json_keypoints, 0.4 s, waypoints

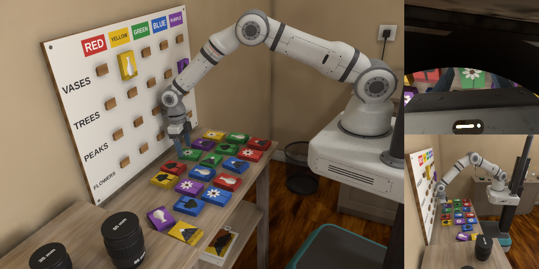R 619 306 795, -8 -3 -100, 38 -93 0, 72. Camera -200 1028 1436, 62 -63 -47, -74 -66 -9
{"arm": {"points": [628.6, 310.1, 915.0, 601.2, 348.7, 795.5, 636.3, 263.3, 795.5]}}

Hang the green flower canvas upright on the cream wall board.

{"arm": {"points": [628.0, 309.4, 896.5, 604.3, 340.2, 777.0, 632.3, 270.7, 777.0]}}
